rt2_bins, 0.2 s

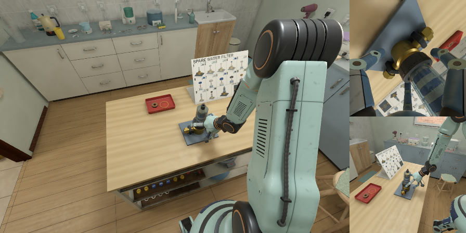R 455 -103 881, 57 17 -81, 77 24 59, 108, tips 0 -62 147, 54 31 146, -54 31 146. Base. Camera 43 187 1553, 60 -19 -77, -30 -96 0

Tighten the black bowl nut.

0 130 123 128 128 128 183 61 128 128 128 128 128 128 128 128 128 128 128 128
